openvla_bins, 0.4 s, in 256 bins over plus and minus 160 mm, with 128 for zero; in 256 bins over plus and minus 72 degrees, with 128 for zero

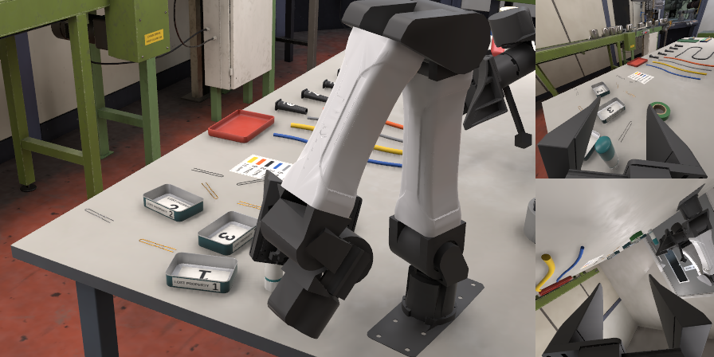R 328 -95 1275, -83 45 -33, 40 7 -91, 75. L 37 3 960, -32 -23 92, 92 17 36, 75. Camera 1413, 1 -90 -44

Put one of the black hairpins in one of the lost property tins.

128 128 128 128 128 128 255 133 89 132 117 132 136 240
